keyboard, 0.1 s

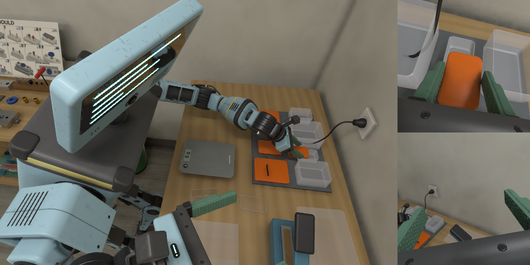R 72 343 118, 92 7 38, 39 -23 -89, 110. L 402 783 586, 78 62 -10, -13 0 -99, 53. Base. Camera 854, 0 76 65, 100 0 0

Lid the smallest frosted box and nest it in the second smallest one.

L> d10 w1 x10
